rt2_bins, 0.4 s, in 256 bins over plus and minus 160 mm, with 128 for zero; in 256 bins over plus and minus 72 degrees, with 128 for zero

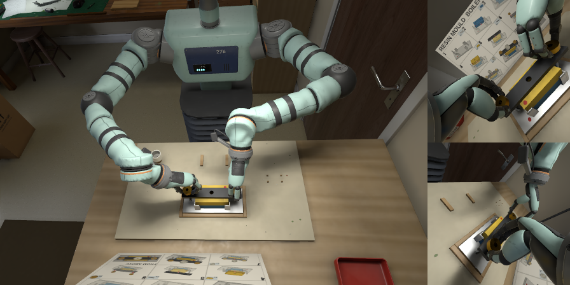R 570 -71 981, 0 -1 -100, -10 100 -1, 21, tips 12 22 104, 20 57 105, 5 56 105. L 568 71 981, -1 0 -100, -100 8 1, 20, tips 14 -26 104, 20 -57 105, 5 -59 104. Base. Camera 907 63 1683, -59 -7 -81, -2 100 -7

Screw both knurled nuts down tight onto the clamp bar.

0 127 128 128 128 127 44 242 130 140 121 127 121 125 128 122 124 127 128 128 127 128 44 245 128 124 125 128 131 127 128 131 127 128 128 128
